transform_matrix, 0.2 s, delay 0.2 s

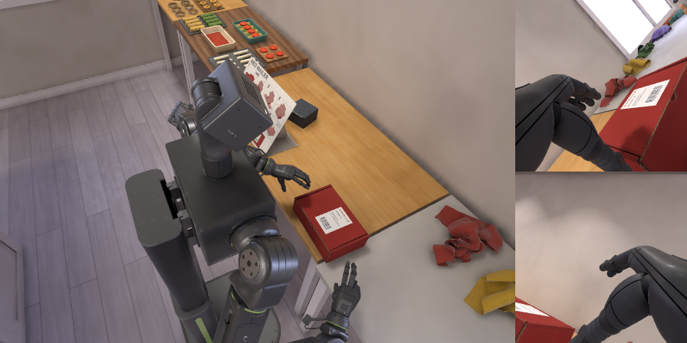R 330 -228 968, 63 69 -36, 38 13 92, 81, tips 13 -11 103, 20 88 105, 5 90 105, -8 34 56, -18 33 50. L 365 121 970, 41 -38 -83, -61 56 -56, 81, tips 13 11 103, 18 -89 104, 4 -89 105, -11 -90 102, -23 -88 86. Base. Camera -66 -435 1884, 28 58 -77, 90 -43 1
right matrix: -0.678 0.381 0.628 0.330 0.711 0.126 0.692 -0.228 0.184 0.916 -0.356 0.968; gripper: 0.081; thumb: 0.013 -0.011 0.103; index: 0.020 0.088 0.105; middle: 0.005 0.090 0.105; ring: -0.008 0.034 0.056; little: -0.018 0.033 0.050
left matrix: -0.676 -0.612 0.411 0.365 -0.737 0.562 -0.376 0.121 -0.001 -0.557 -0.831 0.970; gripper: 0.081; thumb: 0.013 0.011 0.103; index: 0.018 -0.089 0.104; middle: 0.004 -0.089 0.105; ring: -0.011 -0.090 0.102; little: -0.023 -0.088 0.086
base: 0.000 0.000 0.000

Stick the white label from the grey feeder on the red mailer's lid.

done
